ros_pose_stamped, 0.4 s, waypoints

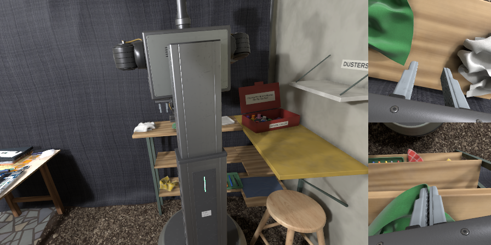R 391 26 23, 0 0 -100, -2 100 0, 3. L 552 106 129, 0 0 -100, 18 98 0, 37. Base. Camera -844 165 548, 92 -14 -36, -18 -98 -8
right_pose: {position: {x: 0.3907, y: 0.0261, z: 0.0231}, orientation: {x: -0.008, y: 1.000, z: 0.001, w: 0.000}}
right_gripper: {position: 0.0026}
left_pose: {position: {x: 0.5523, y: 0.1060, z: 0.1287}, orientation: {x: -0.088, y: -0.996, z: -0.001, w: 0.000}}
left_gripper: {position: 0.0372}
base: {forward: 0.0000, left: 0.0000, turn_left: 0.000}

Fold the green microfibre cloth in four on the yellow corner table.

right_pose: {position: {x: 0.3506, y: 0.0310, z: 0.0227}, orientation: {x: 0.032, y: 0.999, z: 0.001, w: -0.004}}
right_gripper: {position: 0.0008}
left_pose: {position: {x: 0.5498, y: 0.0755, z: 0.1204}, orientation: {x: -0.088, y: -0.996, z: -0.001, w: 0.000}}
